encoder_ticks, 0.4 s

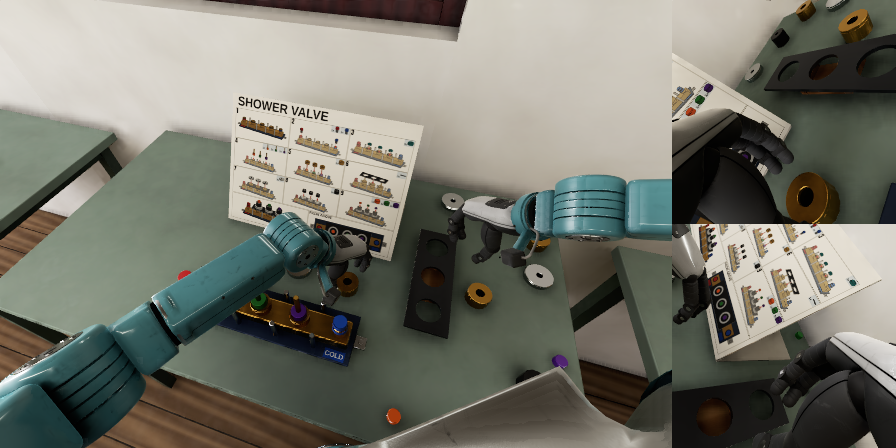R joints 21 93 -48 133 34 -43 64, 359 -359 153, 0 0 -100, 100 7 0, 37, tips 15 21 124, 24 73 125, 6 73 125. L joints 51 -4 -75 68 44 -51 2, 427 -155 51, 0 0 -100, -42 91 0, 60, tips 15 -9 124, 24 -84 125, 7 -84 126. Torso joints 410. Base. Head -19 50. Camera 110 -24 622, 61 -20 -77, -32 -95 0
2285,3104,1503,3564,2434,1556,2772,37,15,21,124,24,73,125,6,73,125,2633,2003,1195,2821,2545,1463,2071,60,15,-9,124,24,-84,125,7,-84,126,410,0,0,2048,1837,2617

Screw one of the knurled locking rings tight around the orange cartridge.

2285,3104,1503,3565,2434,1556,2772,37,16,21,124,24,73,125,6,73,125,2645,1995,1136,2764,2575,1533,2076,60,15,-9,124,24,-84,125,7,-84,126,410,0,0,2048,1837,2617
